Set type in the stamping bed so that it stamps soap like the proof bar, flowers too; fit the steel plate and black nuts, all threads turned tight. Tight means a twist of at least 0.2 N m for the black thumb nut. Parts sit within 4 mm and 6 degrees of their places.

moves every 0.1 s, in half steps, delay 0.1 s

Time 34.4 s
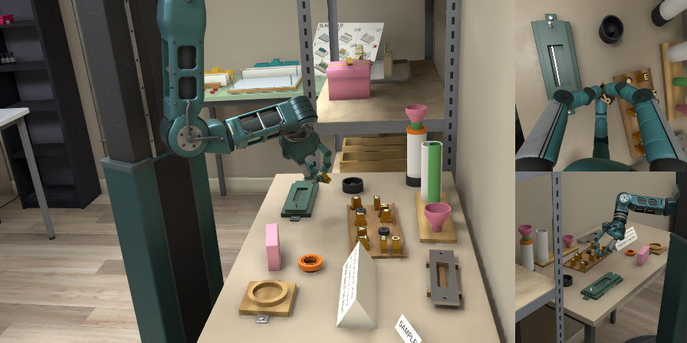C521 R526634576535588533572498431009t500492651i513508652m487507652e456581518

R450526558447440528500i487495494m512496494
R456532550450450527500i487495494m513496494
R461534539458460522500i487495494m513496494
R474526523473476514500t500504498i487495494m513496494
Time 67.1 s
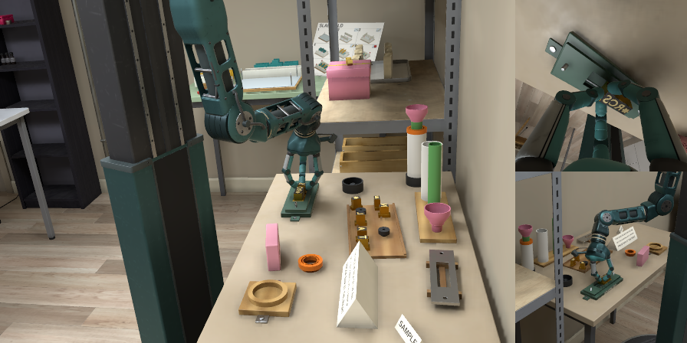C521 R518650598489599500491499400012t500496650i517510652m483510651e479582533

R494506499498500486500t500501500i489495495
R496504500499500488500i489495495
Ri489495495
R498502499t500502499i489495495
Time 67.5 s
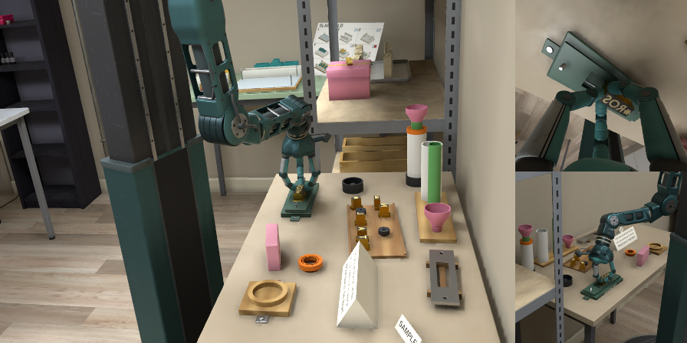C521 R517651598499600498491498400012t500496650i517510652m483510651e476582530

R500502500i489495495
Ri489495495
R500502500498500499500t500501499i492496496m508496496
Rt500501500i497499499m503498499
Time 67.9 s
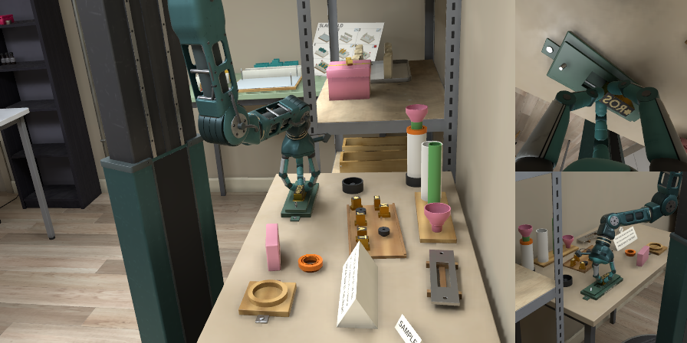C521 R517651598499600498491498400012t500496650i517510652m483510651e476582530

R500500500t500499500i501500500m499500500
Rt500498500i501501500
R501498498t500497500i502501500m499501500
R501492498t500497500i502501500m498501500
R501482498500498500500i502501500
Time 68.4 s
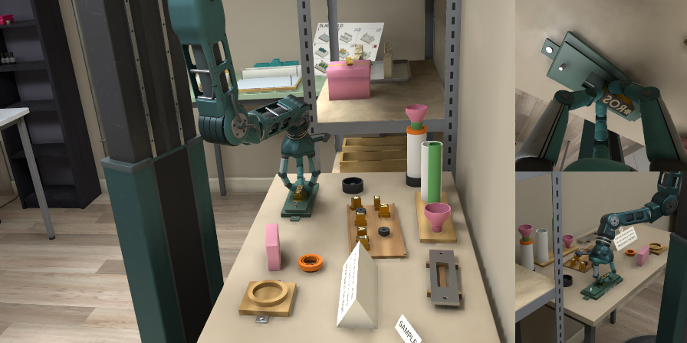C521 R517651598499600497491497400016t500494650i519511652m482511652e476582530

R504472495503492495500t500487501i507504500m492505500
R511466490502482487500t500484502i505503501
R522470482500462476500t500486502m495503501
R534476474501446465500i499500500m500500501
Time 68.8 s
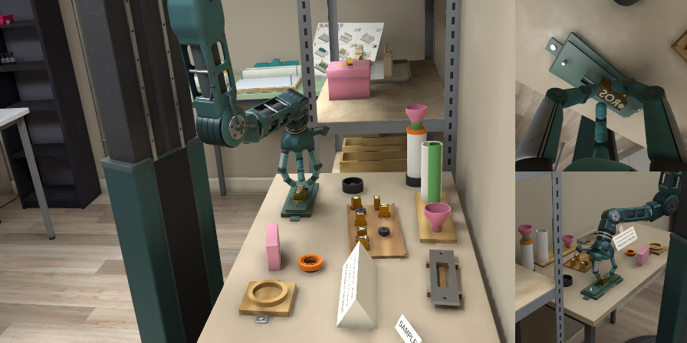C521 R518646597504600498498498400032t500483651i524514652m476514652e474582529

R541482469501436461500i497498500m502499501
R547484467498432457500t500498500m503498500
R549488468494428457500t500499500m504498500
R550490469491428458500
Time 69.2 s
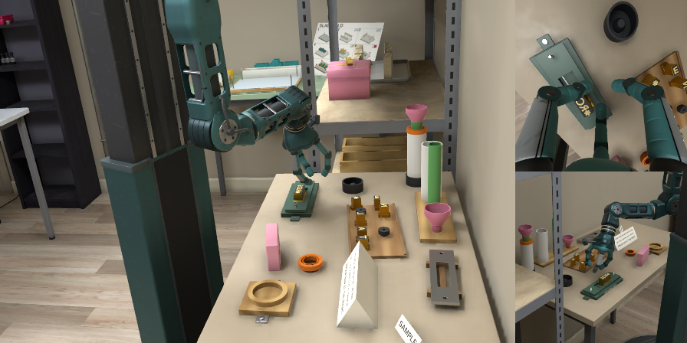C521 R528641590532595507542493409036t500476652i523513653m476514653e470583523

R552492469488428461500
R552494469484428464500
R556496471478428467500
R558498472472430471500
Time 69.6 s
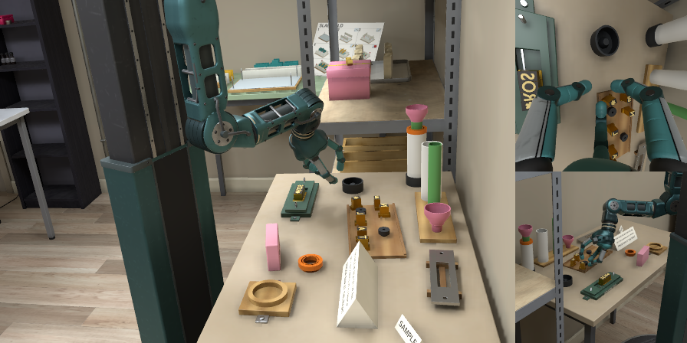C521 R539639584550583523577468445033t500475652i522513653m478512653e470583523

R560498475464430478500
R563498479458430487500
R565500480452432495500
R562504481446436501500
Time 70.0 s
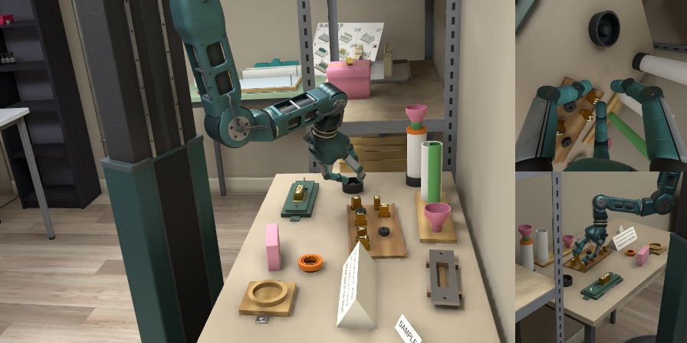C521 R552638578550582529585448501033t500475652i522513653m479512653e481582529

R556510480443438508500
R545516479441438516500
R533524478449446520500
R521528479457456520500
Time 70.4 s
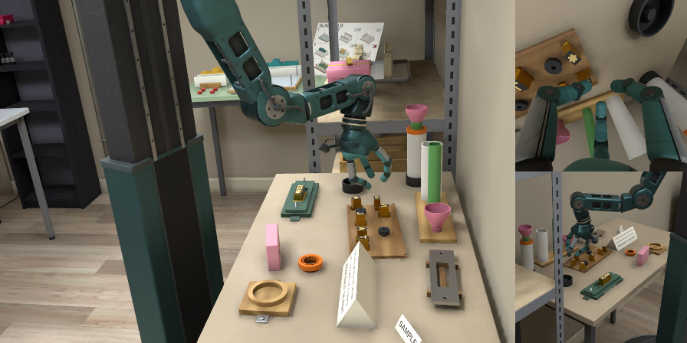C521 R564641573533594513573466560033t500475652i522513653m479512653e501575542

R510524485472470513500
R502516490486484507500
hold
hold
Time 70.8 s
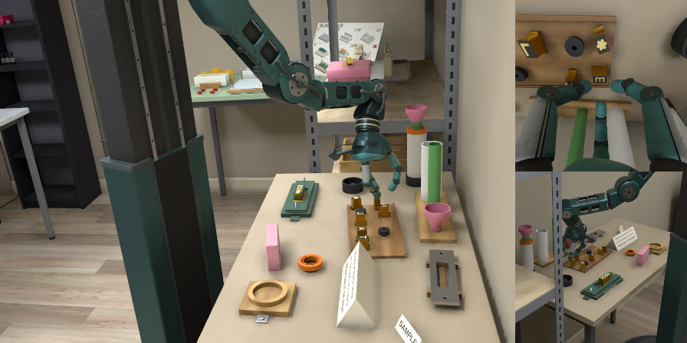C521 R567646569521598498558489581033t500475652i522513653m479512653e512567550

R500500500500500500500
hold
hold
R500510500500502500500
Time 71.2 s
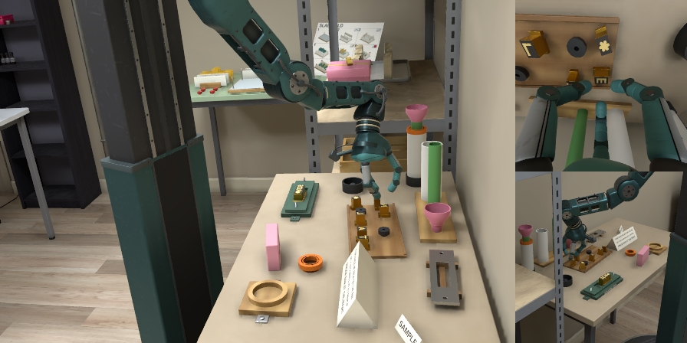C521 R567647568521598498557489581033t500475652i522513653m479512653e512566550

R500520500500504500500
R500522500
R500520500t500503500i497498500m503498500
R502514501t500505500i495497500m505497500
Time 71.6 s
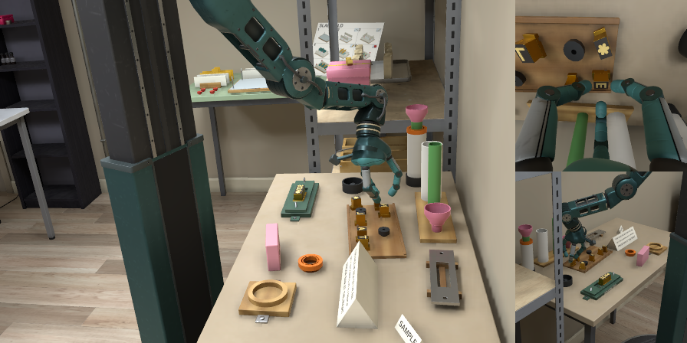C521 R567650568521598497559490580033t500475652i522513653m479512653e515565552

R500506500t500505500
Rt500505500i495497500m505497500
Rt500499500i499500500m505497500
Rt500499500m505497500
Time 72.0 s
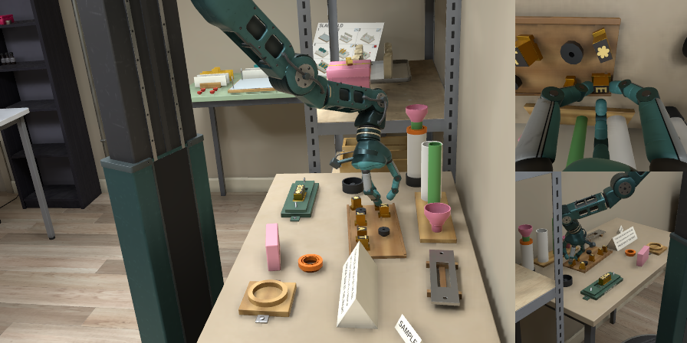C521 R567652569521598498559489580024t500480653i518511653m483510653e516563552

Rm505497500
R500502500m505497499
Rm505497499
Rm505497500
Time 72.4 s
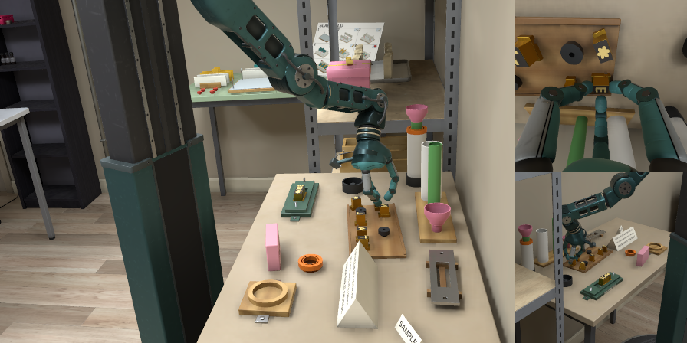C521 R567652569521598498559490580020t500478653i518511653m489506653e516563552

hold
Rm504498500
Rt500504499i495497498m503499498
Rt500507497i491495496m506497495
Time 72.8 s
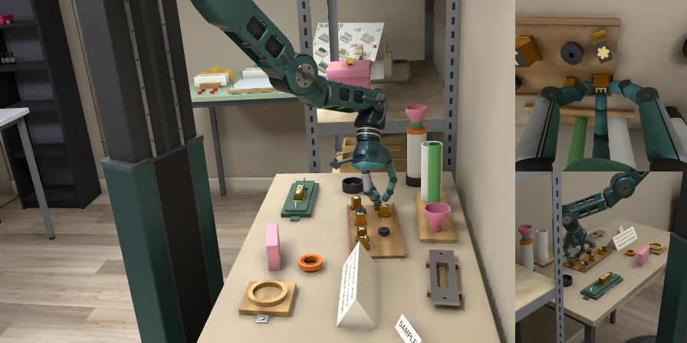C521 R567652569521598498559490580017t500478653i518511653m494504653e516563552

Rt500510496i487493494m509495494
Rm507496495
Rm505497497
Rt500507497i490494495m502499498
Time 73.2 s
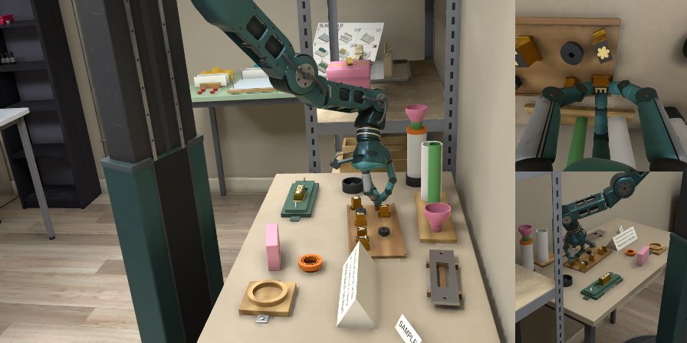C521 R567652569521598498559490580011t500480652i516510652m498501649e516563552

Rt500506497i492495496m501500499
R500498500
R500488500
R500476500t500506498i492495496
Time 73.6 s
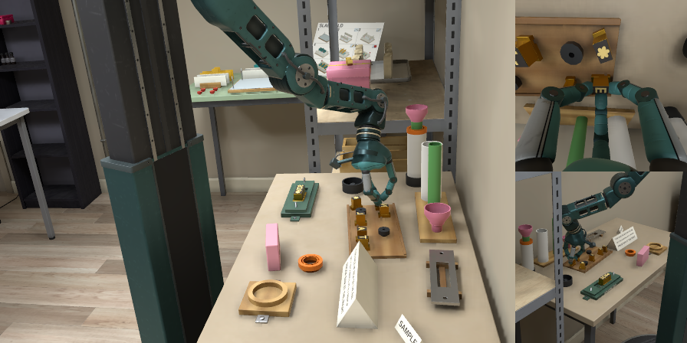C521 R567652569521598498559489580011t500480652i517510652m498501649e516563552

R501460503501496498500
R498448508503492493500
R492446521507478481500t500507497i491494496m503498499
R482450533512464470500t500509497i490493495m504497498
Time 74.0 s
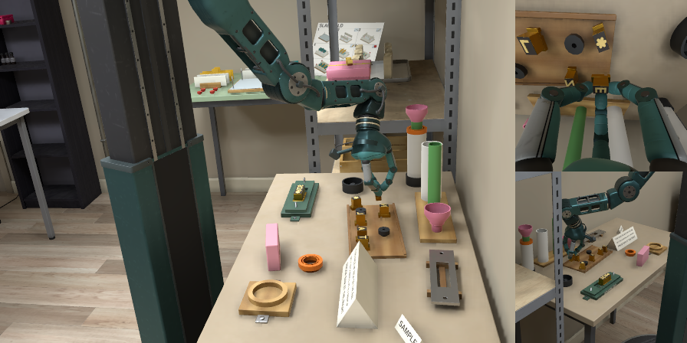C521 R567644570523597499556487582011t500480652i516510652m498501649e510568549

R464460543515452463500t500509496i489493494m505497497
R444468549516442457500i489493494m504497497
R424480553513434459500i489493494
R410492555507432470500
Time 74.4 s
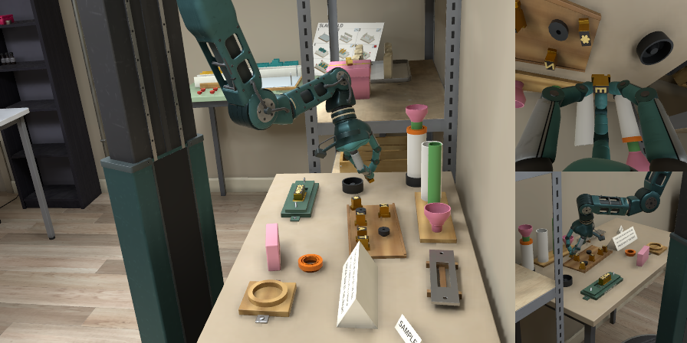C521 R560635579544587521519468593011t500480652i516509652m498501649e488579539

R406498557494432488500
R410500559482432505500
R419506559471434519500
R428514554464438529500
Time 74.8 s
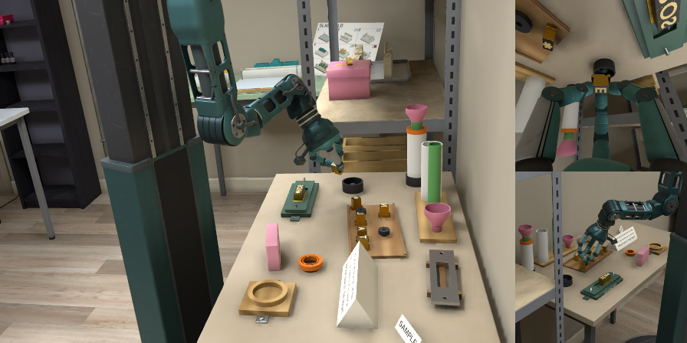C521 R540633592536584540466471590010t500480652i516509652m498501649e475582531

R435524549461442535500
R441532541462446537500i490492494
R456536528472460531500i490492494
R472536513482474520500t500509496i490492494
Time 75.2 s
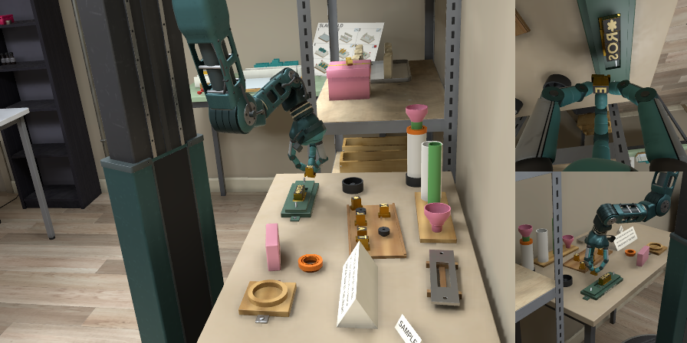C521 R524639602499597522435482574010t500480652i516509652m498501649e481579544

R485530504490486511500i490492495m503498498
R496520500i490492495m503498498
R499510497i490492495
Ri490492494
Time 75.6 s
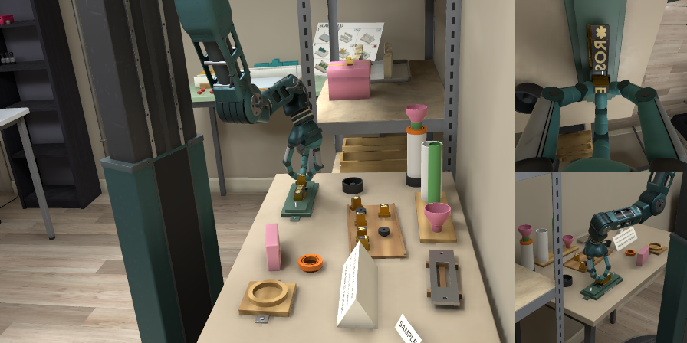C521 R519646604486598512428482566011t500480652i516509652m498501649e484577550

Ri490492494
Ri490492494
Ri490492495m503497498
R500504496i490492495
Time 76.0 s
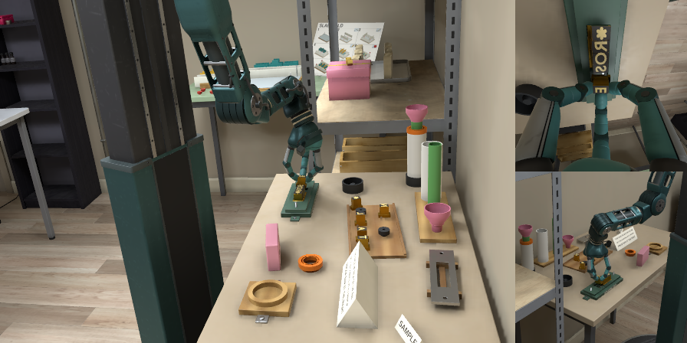C521 R519646604487598513428482567011t500480652i516509652m498501649e484577550

R499508493502498501500i490492495
R499510493i490492494
R499510493503500499500i490491494
R502508496i490491494
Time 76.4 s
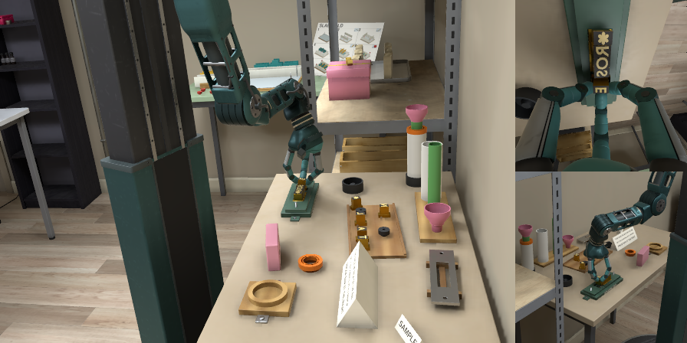C521 R519648602486598514427481566011t500480652i516509652m498501649e484578549

R504506497i490491494
R501504498498500495500i490491494
R498506499498500490500i490491494
R494506499498500486500i490491495
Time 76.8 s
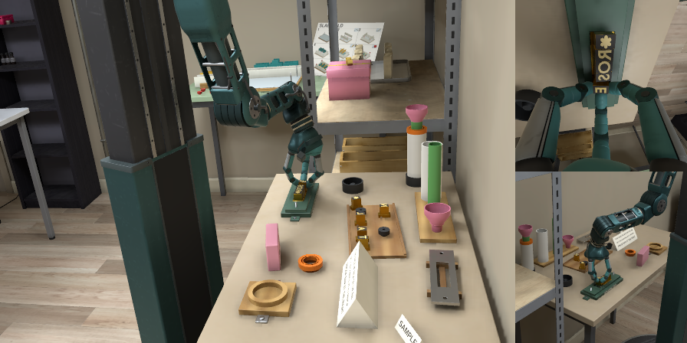C521 R519649602489598514427483566011t500480652i516509652m498501649e483578548

R494506499497500483500i490491495
R495508497496500485500i490491495
R496506500496500489500i490491494
R497504501i490491494
